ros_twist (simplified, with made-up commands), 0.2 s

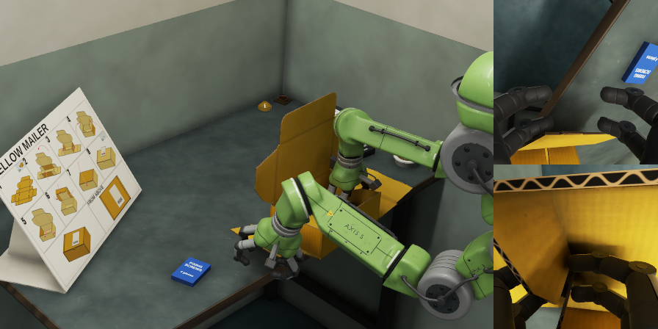R 552 -101 806, 9 -15 -98, -4 99 -16, 0, tips 18 -16 128, 18 1 122, -18 2 123, -18 -14 132. L 486 262 856, 44 -5 -90, 77 53 35, 47, tips 19 32 131, 18 -32 131, -18 -32 130, -18 32 131. Base. Camera -429 1244 1876, 61 -62 -50, -70 -72 3

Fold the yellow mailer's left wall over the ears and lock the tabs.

right_twist: {linear: {x: 0.001, y: 0.002, z: 0.002}, angular: {x: 0.00, y: -0.04, z: -0.02}}
right_gripper: {position: 0.000}
right_thumb: {thumb_x: 0.000, thumb_y: 0.000, thumb_z: 0.000}
right_index: {index_x: 0.000, index_y: 0.000, index_z: 0.000}
right_middle: {middle_x: 0.000, middle_y: 0.000, middle_z: 0.000}
right_ring: {ring_x: 0.000, ring_y: 0.000, ring_z: 0.000}
left_twist: {linear: {x: 0.019, y: -0.113, z: 0.129}, angular: {x: -0.50, y: 0.13, z: -0.20}}
left_gripper: {position: 0.047}
left_thumb: {thumb_x: 0.000, thumb_y: 0.000, thumb_z: 0.000}
left_index: {index_x: 0.000, index_y: 0.000, index_z: 0.000}
left_middle: {middle_x: 0.000, middle_y: 0.000, middle_z: 0.000}
left_ring: {ring_x: 0.000, ring_y: 0.000, ring_z: 0.000}
cmd_vel: {linear: {x: 0.000, y: 0.000}, angular: {z: 0.00}}
